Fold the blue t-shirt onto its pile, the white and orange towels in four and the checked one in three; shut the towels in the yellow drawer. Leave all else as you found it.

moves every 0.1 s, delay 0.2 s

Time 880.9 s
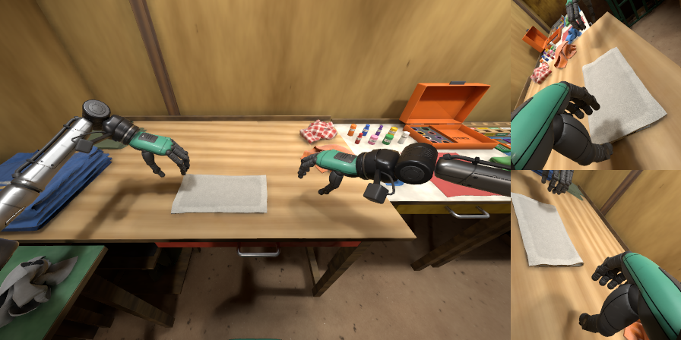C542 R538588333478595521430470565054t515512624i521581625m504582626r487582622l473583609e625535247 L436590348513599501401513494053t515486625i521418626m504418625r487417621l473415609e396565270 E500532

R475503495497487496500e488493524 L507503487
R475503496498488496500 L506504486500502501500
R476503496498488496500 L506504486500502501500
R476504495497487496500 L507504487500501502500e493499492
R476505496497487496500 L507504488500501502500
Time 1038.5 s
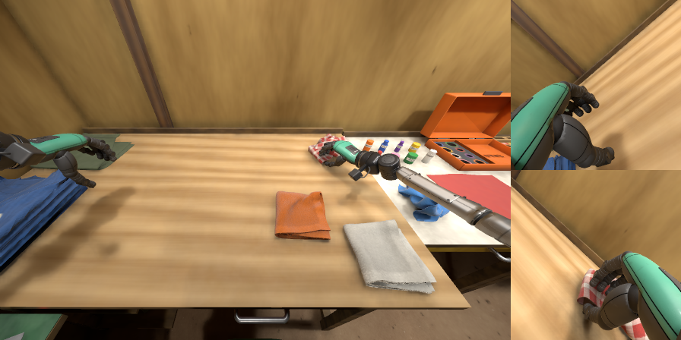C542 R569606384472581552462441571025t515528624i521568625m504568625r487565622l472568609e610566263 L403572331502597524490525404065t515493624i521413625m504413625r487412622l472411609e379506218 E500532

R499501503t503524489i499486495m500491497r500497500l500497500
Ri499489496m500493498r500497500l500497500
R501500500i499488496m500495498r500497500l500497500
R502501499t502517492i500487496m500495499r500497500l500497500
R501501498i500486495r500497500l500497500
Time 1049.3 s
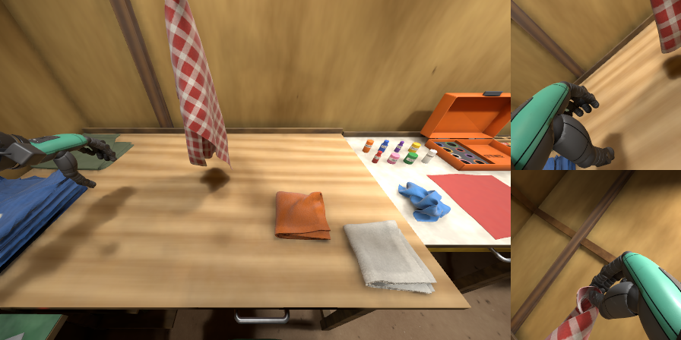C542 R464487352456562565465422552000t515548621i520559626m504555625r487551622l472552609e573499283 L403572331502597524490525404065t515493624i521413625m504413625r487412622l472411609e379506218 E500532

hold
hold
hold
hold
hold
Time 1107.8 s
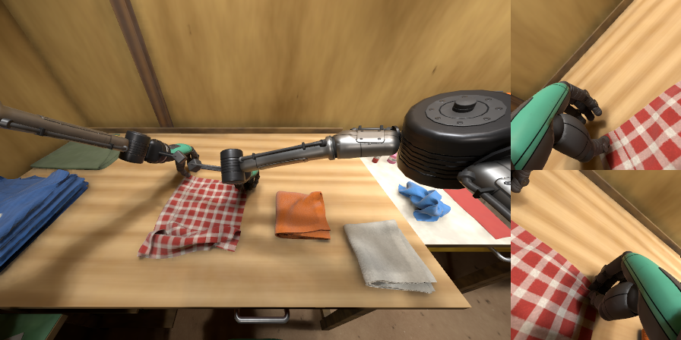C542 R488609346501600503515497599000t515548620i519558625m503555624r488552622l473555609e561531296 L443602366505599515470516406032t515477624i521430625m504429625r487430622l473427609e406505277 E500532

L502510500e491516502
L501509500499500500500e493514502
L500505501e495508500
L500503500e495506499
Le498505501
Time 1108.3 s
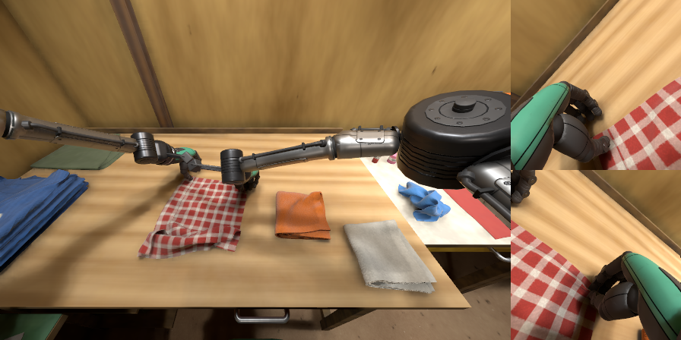C542 R488609346501600503515497599000t515548620i519558625m503555624r488552622l473555609e561531296 L444607367503600509473510404033t515477624i521430625m504429625r487430622l473427609e404511279 E500532

hold
L500503501
Lt501500501
L498503501
L496503501e493507498
L494503501e492507497
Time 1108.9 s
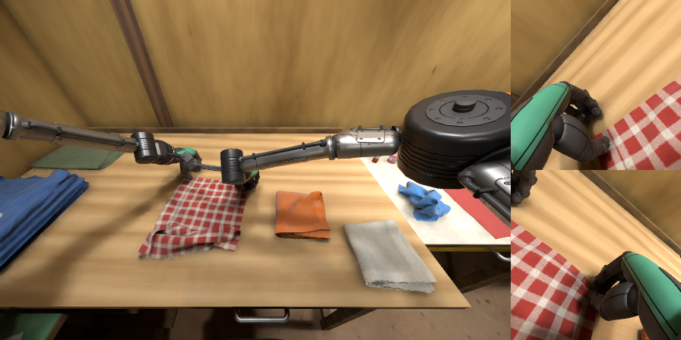C542 R488609346501600503515497599000t515548620i519558625m503555624r488552622l473555609e561531296 L444607367503600509473510404033t514477624i521430625m504429625r487430622l473427609e404512279 E500532

L490504502e492506496
L488504502t499500500e493506497
L486503502t498501500e492506496
L484503503t496502500e493506497
L484503502e493505496
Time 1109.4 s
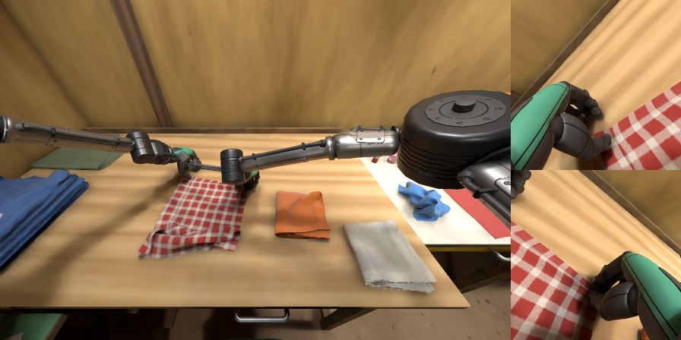C541 R488609346501600503515497599000t515548620i519558625m503555624r488552622l473555609e561531296 L441607367503600509473510404030t518475625i521430625m504429625r487430622l473427609e401514278 E500532

L484503502t495503500e494505497
L485502502t495504500
L485501502t495504500
L485500501t495504500
L486499500
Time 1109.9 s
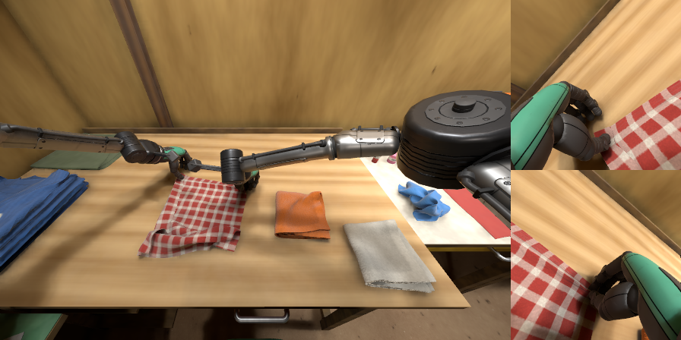C542 R488609346501600503515497599000t515548620i519558625m503555624r488552622l473555609e561531296 L434607368503600509473510404030t517475624i521430625m504429625r487430622l473427609e397516276 E500532

L488497500t498501500
L490495500t502499500
L490494499i500499500e495497493
L491493498500499500500t502498500l500501500
L492492498499497501500t502492499i500503500m500502500
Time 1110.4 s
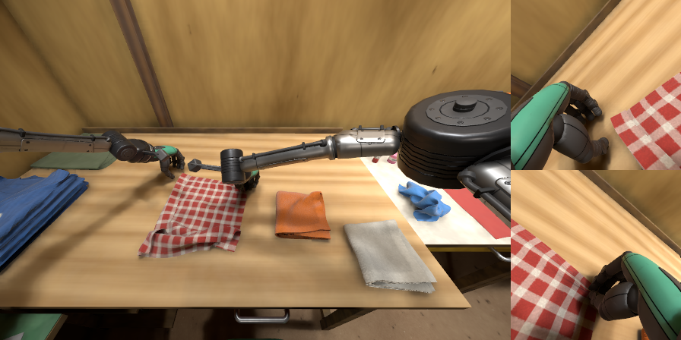C542 R488609346501600503515497599000t515548620i519558625m503555624r488552622l473555609e561531296 L427606368503600509473510404034t513478624i521430625m504429625r487430622l473427609e393518272 E500532

L492492496498495501500t501498500i500499500m499500500
L493490496498494501500t501493499i500503500m500502500
L494491496498495500500t500503500i500500501m500501500
L496492495497496500500
L497494496498496500500t500504501
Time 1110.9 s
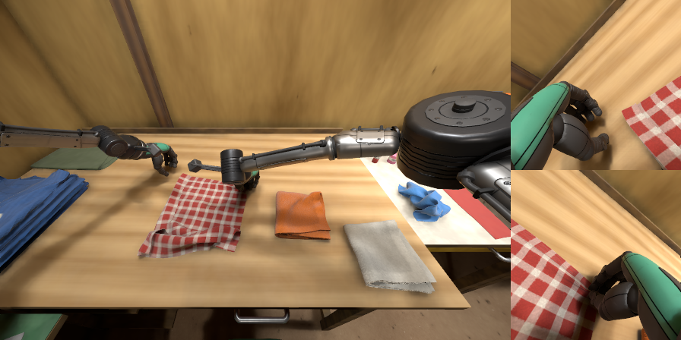C542 R488609346501600503515497599000t515548620i519558625m503555624r488552622l473555609e561531296 L422601366501600508479508403028t515473624i521430625m504430625r487430622l473428609e393514270 E500532

L498495498
L499497499499499501500m500499500
hold
L500500500
hold
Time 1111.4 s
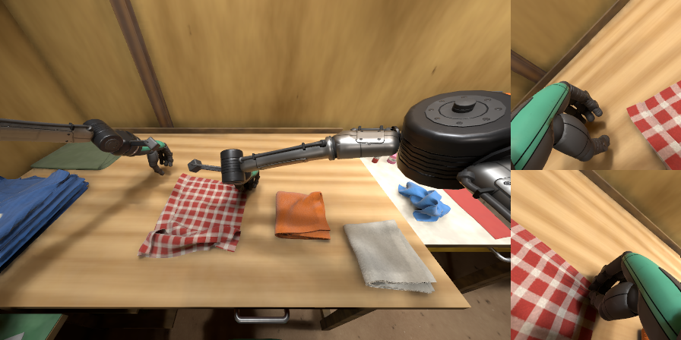C542 R488609346501600503515497599000t515548620i519558625m503555624r488552622l473555609e561531296 L421598364501600505485505401030t515476624i521431626m504431625r487430622l473428609e393511268 E500532

hold
hold
hold
L500501501
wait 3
L502500500t500501500i500499499m500499500l500499500
L505500501501501500500
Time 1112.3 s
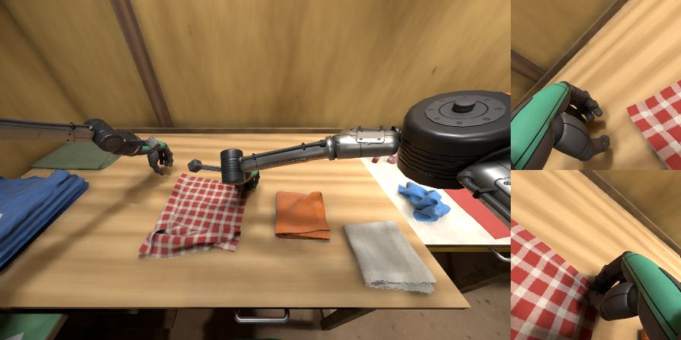C542 R488609346501600503515497599000t515548620i519558625m503555624r488552622l473555609e561531296 L421599364500600505485505401030t515476624i521431626m504430625r487430622l473428609e393511268 E500532

L508501501i500499500
L511502502501502499500
L514502502501502499500
L516501502501502500500
L516502502502502500500e502503504
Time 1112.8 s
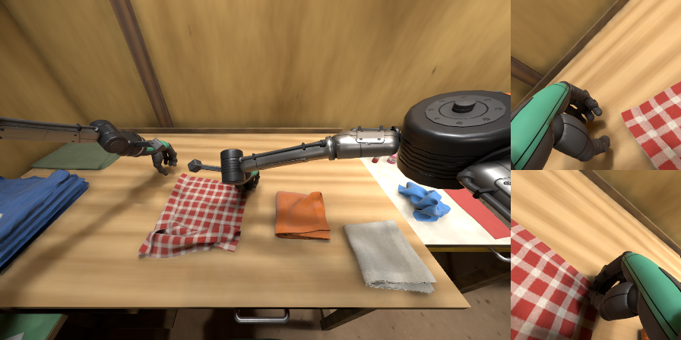C542 R488609346501600503515497599000t515548620i519558625m503555624r488552622l473555609e561531296 L425599365501600506482506402032t515477624i521429626m504429625r487430622l473427609e394511269 E500532

L516502503502502499500e500507504
L515502503501502499500
L515502502501502500500
L515502502502502500500
L515504502502503499500
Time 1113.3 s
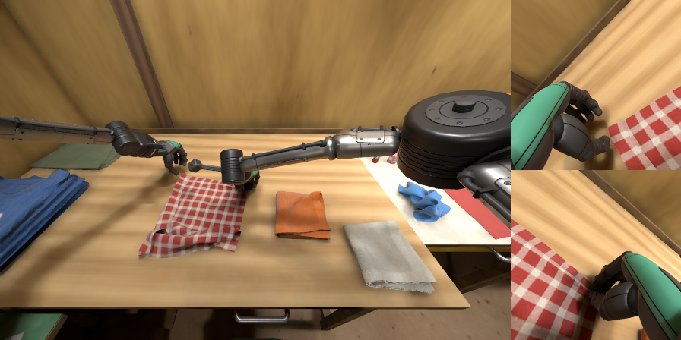C542 R488609346501600503515497599000t515548620i519558625m503555624r488552622l473555609e561531296 L433600366502600509479509403032t515477624i521430626m504429625r487430622l473427609e396511272 E500532

L514505502
L512507502501502500500
L511508502
L509509502
L507510501
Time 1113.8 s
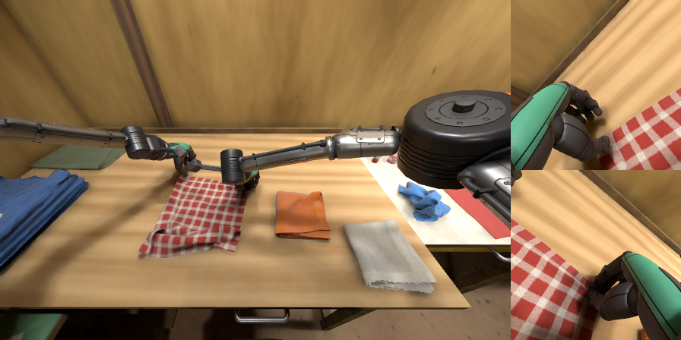C542 R488609346501600503515497599000t515548620i519558625m503555624r488552622l473555609e561531296 L441603367503599511475512404032t515477624i521430626m504429625r487430622l473427609e399513275 E500532

L505509501
L503507501
L502505500
hold
L500502500
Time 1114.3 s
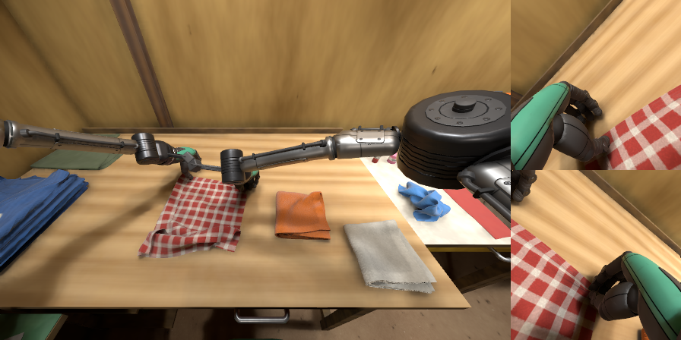C542 R488609346501600503515497599000t515548620i519558625m503555624r488552622l473555609e561531296 L444607368503599511475512404032t515477624i521430626m504429625r487430622l473427609e400516278 E500532

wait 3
L498502501
L497502501
L495502501t501501500
L494502501
L493502500
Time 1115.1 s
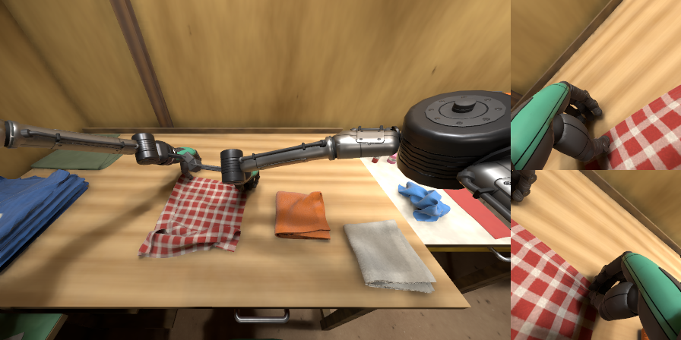C541 R488609346501600503515497599000t515548620i519558625m503555624r488552622l473555609e561531296 L443607368503599511475512404032t515476624i521430626m504429625r487430622l473427609e400516278 E500532

L492502500
L492502500
L493502501t497502500
L493502501
L494502500t494502501
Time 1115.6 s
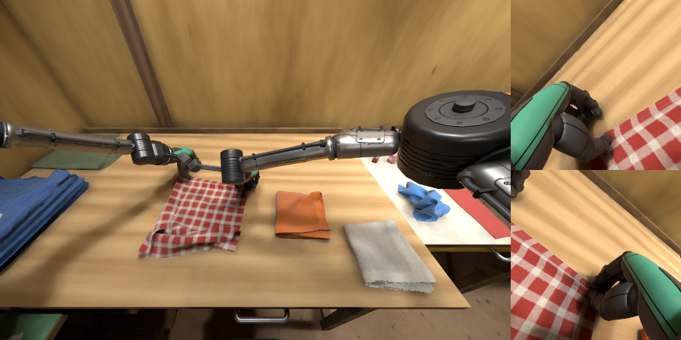C542 R488609346501600503515497599000t515548620i519558625m503555624r488552622l473555609e561531296 L441607368503599511475512404031t519476624i521430626m504429625r487430622l473427609e399516277 E500532

L495502500t494503501
Lt494503501
Lt494503500
Lt493503500
hold
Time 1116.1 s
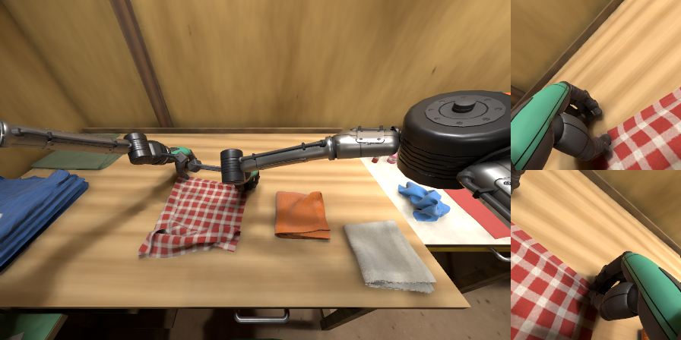C542 R488609346501600503515497599000t515548620i519558625m503555624r488552622l473555609e561531296 L439607368503599511475512404031t517476625i521430626m504429625r487430622l473427609e399515277 E500532

Lt495503500
hold
Lt497503500
L497502500
L496502500t498503500
L494501501
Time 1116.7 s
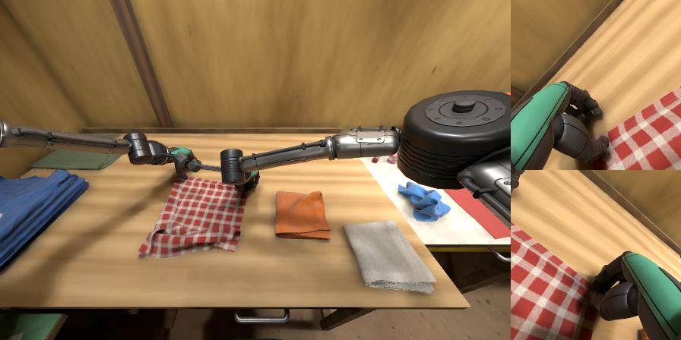C542 R488609346501600503515497599000t515548620i519558625m503555624r488552622l473555609e561531296 L439607368503599511475512404032t513477624i521430626m504429625r487430622l473427609e399515277 E500532

L492501501t498503500
L490501501t498503500
L489501501t498502500
L489500502e494505497
L491499502t499501500
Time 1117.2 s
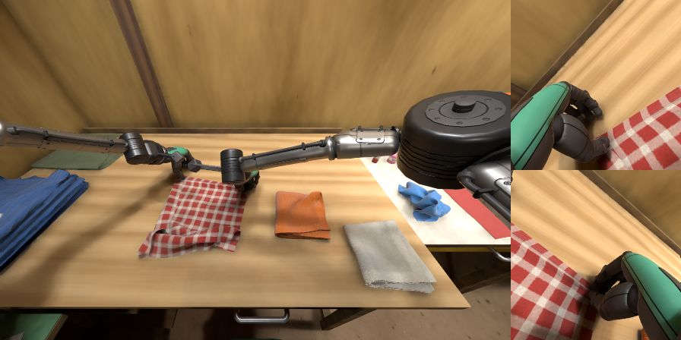C542 R488609346501600503515497599000t515548620i519558625m503555624r488552622l473555609e561531296 L436607368503599511475512404033t514478624i521430626m504429625r487430622l473427609e399515276 E500532

L491499501t500500501
L491498501t501500500
L492498501t501499500
L492498501t501498500
L492498501
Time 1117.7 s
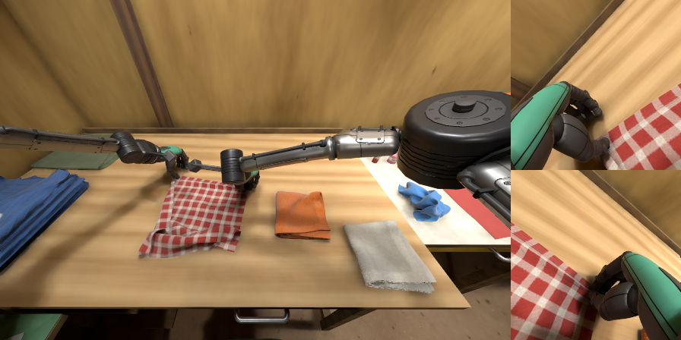C542 R488609346501600503515497599000t515548620i519558625m503555624r488552622l473555609e561531296 L431606369503599511475512404034t514478625i521430626m504429625r487430622l473427609e397516275 E500532

L493497500t501499500
L493497500
L493497500
L493497499
L493496499
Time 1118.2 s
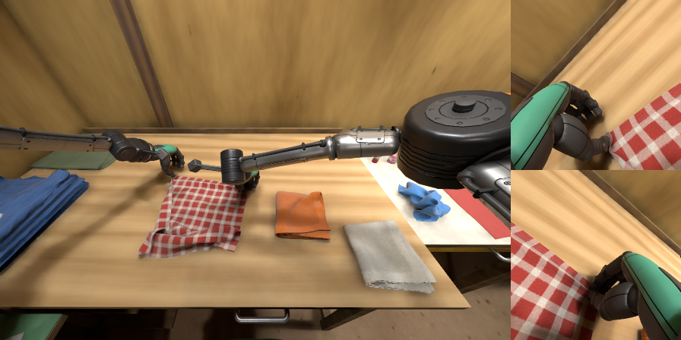C542 R488609346501600503515497599000t515548620i519558625m503555624r488552622l473555609e561531296 L427605369503599511475512404032t515477625i521430626m504429625r487430622l473427609e395516273 E500532

L494496499
L495496498t500499500i500501500l500501500
L495496497499498500500m500501500
L495495497498497500500
L495494498498497500500
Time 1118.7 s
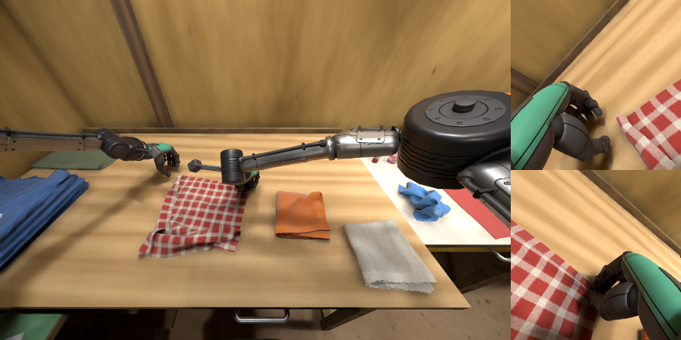C542 R488609346501600503515497599000t515548620i519558625m503555624r488552622l473555609e561531296 L424603368503599511475512404032t515476625i521430626m504429625r487430622l473428609e392517270 E500532

L495495497498497501500
L495495496498497501500
L496495496498497501500
L497496496497497500500
L497496497498497500500
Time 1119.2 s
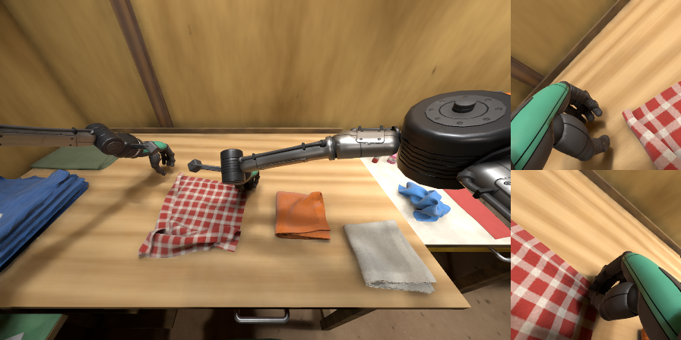C542 R488609346501600503515497599000t515548620i519558625m503555624r488552622l473555609e561531296 L421600366501600508481508402030t515476625i521430626m504430625r487430622l473428609e391515268 E500532

L498497497499498500500
L499498498499499501500
hold
hold
hold
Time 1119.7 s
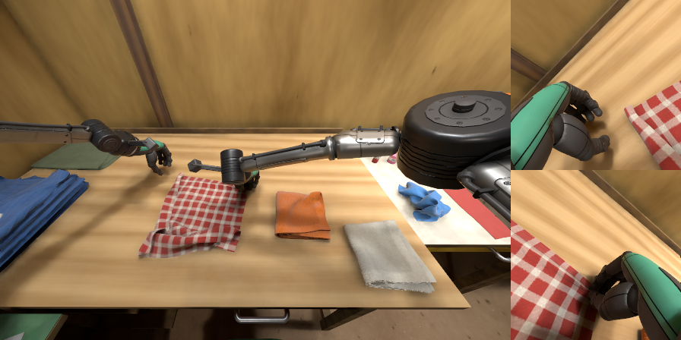C542 R488609346501600503515497599000t515548620i519558625m503555624r488552622l473555609e561531296 L420599364501600505484505401030t515476625i521430626m504430625r487430622l473428609e391513267 E500532

R501502500500500500500 L502500500
R501502500501500500500 L505500499
R501501500502500500500 L509501497500501500500
R501501500503500499500 L513502496499502500500
R501500500503500499500 L516502496499502500500
R500499499504500499500 L518502496500502500500
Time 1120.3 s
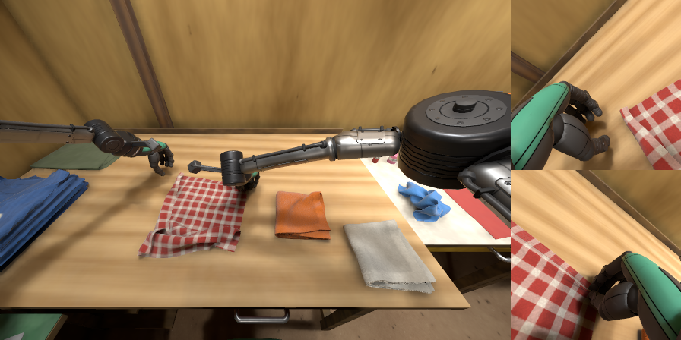C542 R488609346501600505515495599000t515548620i519558625m503555624r488552622l473555609e561531296 L422599363500600505484505401030t515476625i521430626m504430625r487430622l473428609e392512267 E500532

R501499500504500500500 L519502495500503500500
R500499500504500500500 L518501495499503500500
R500498500504500499500 L518502495499502500500
R500498499504500499500 L517503495500502500500e500505503
R500498499504500499500 L517504495500503500500
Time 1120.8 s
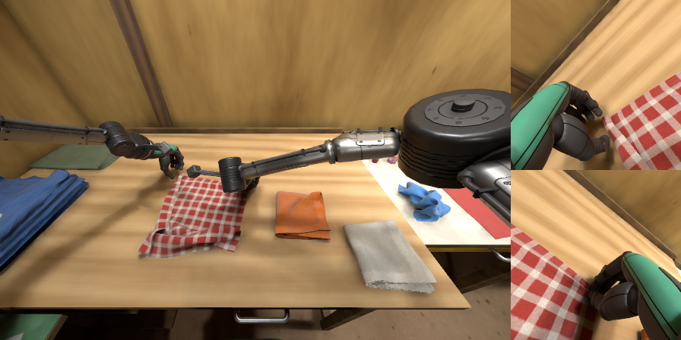C542 R488609346502599512515488598000t515548620i519559625m503555624r488552622l473555609e561531296 L432600361500600504479504402030t515476625i521430626m504430625r487430622l473428609e395510269 E500532

R500498499504500499500 L515506495
R500498500505500500500 L514507497499502500500
R500498500506500500500 L512509497
R500498499506500499500e499507501 L509510498
R500497499506500499500 L507510498
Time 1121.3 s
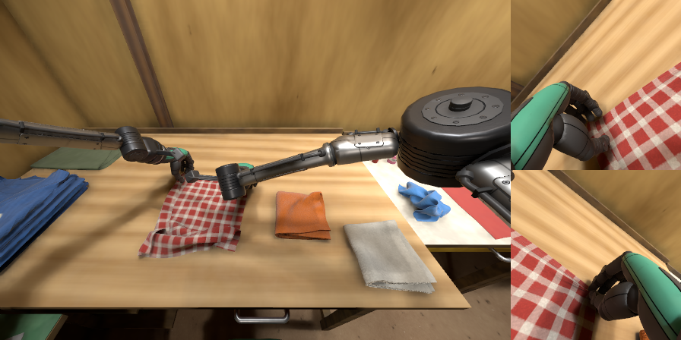C542 R488608346503598521514479597000t515548620i519559625m503555624r488552622l473555609e560530296 L440603359500600503475503403030t515476625i521430626m504430625r487430622l473428609e396511272 E500532

R500498499505500499500 L505508499
R500498500504500499500 L503505499
hold
Rl500499500
L500500500
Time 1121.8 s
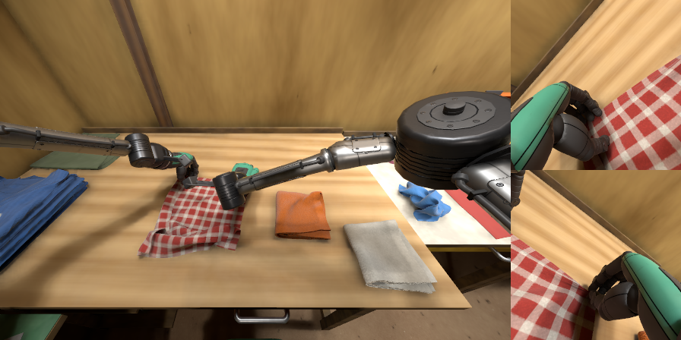C542 R488607346505596529514470595000t515548620i519558625m503555624r488552622l473555609e560531296 L443607358500600503475503403030t515476625i521430626m504430625r487430622l473428609e398513274 E500532

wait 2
L499500500
L498500500
L495500500500499500500
L493500501
L492500501500499500500
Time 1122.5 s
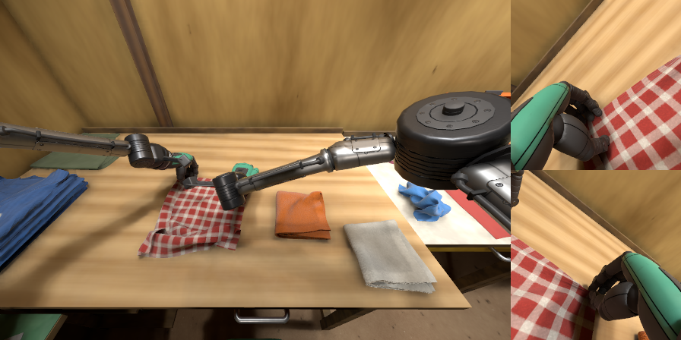C542 R488607346505596529514471595000t515548620i519558625m503555624r488552622l473554609e560532296 L442607358500600503475503403030t515476625i521431626m504430625r487430622l473428609e398513274 E500532

L491500501500498500500
L491500501t499500500
L491500502500498500500
L491500502
L490500501501498500500t499501500
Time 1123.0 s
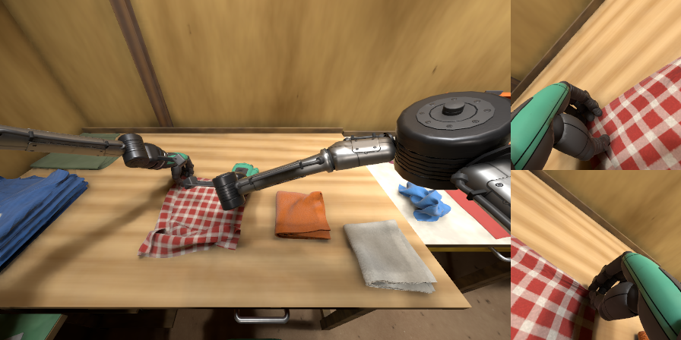C542 R488607346505596529514470595000t515548620i519558625m503555624r488552622l473554609e560532296 L438607359501600502478503403030t516475624i521431626m504430625r487430622l473428609e396513273 E500532

L490500501t498501500
L491500501500499500500
L491500501500498500500
L491500501
L491500501500499500500
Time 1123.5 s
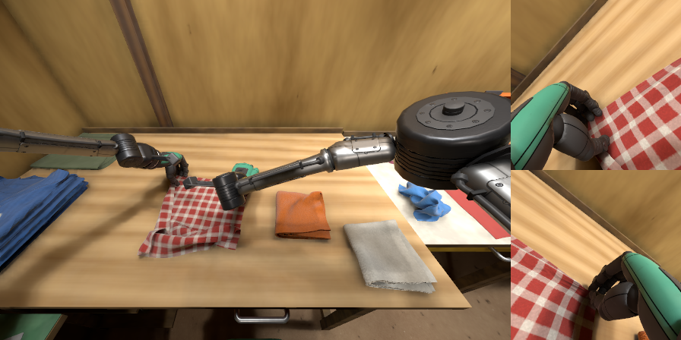C542 R488607346505596529514470595000t515548620i519558625m503555624r488552622l473554609e560532296 L433607360501600503481503402030t515476624i521431626m504430625r487430622l473428609e395514272 E500532

L491500501500498500500
L492500501
L493500501
L495500501500499500500
L496500501
